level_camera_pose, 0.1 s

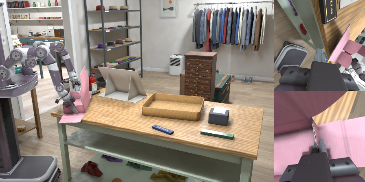R -477 713 1822, 43 89 12, 0 13 -99, 6. L -556 703 2262, 33 74 -58, 35 -67 -66, 0. Base. Camera 1514, -1 30 96, 100 2 0
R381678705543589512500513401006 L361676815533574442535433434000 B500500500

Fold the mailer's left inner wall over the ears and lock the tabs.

R381679705543589512500514401000 L362677810533574442535433434000
